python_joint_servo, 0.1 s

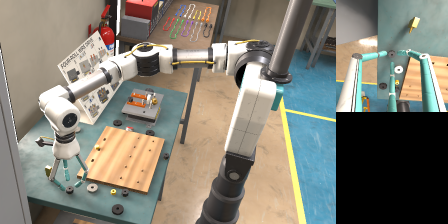R joints 82 -8 -99 53 -92 79 -10, 527 209 46, -1 0 -100, -31 -95 0, 36, tips 0 -24 199, 21 12 199, -20 13 199. Torso joints 428. Camera 85 879 918, 17 -80 -57, -95 -29 12
arm.servo_j([1.434, -0.144, -1.728, 0.926, -1.599, 1.381, -0.173])
arm.gripper.move(0.036)
arm.move_thumb(0.000, -0.024, 0.199)
arm.move_index(0.021, 0.012, 0.199)
arm.move_middle(-0.020, 0.013, 0.199)
torso.move(0.428)

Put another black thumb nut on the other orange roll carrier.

arm.servo_j([1.429, -0.146, -1.730, 0.924, -1.602, 1.372, -0.176])
arm.move_index(0.022, 0.012, 0.199)
